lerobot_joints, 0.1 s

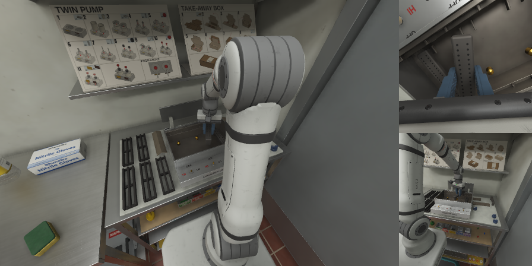R joints 14 11 115 0 54 9, 482 -107 1055, 0 0 -100, 39 92 0, 30. Torso joints 505. Base. Camera 1 121 1542, 68 -25 -68, -35 -94 0
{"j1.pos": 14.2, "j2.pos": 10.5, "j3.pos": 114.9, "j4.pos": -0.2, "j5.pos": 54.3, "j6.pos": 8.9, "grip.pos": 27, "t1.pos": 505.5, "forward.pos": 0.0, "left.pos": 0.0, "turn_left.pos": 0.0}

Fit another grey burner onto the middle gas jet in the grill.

{"j1.pos": 11.3, "j2.pos": 11.8, "j3.pos": 116.9, "j4.pos": -0.1, "j5.pos": 51.4, "j6.pos": -3.3, "grip.pos": 0, "t1.pos": 505.7, "forward.pos": 0.1, "left.pos": 0.0, "turn_left.pos": 0.0}
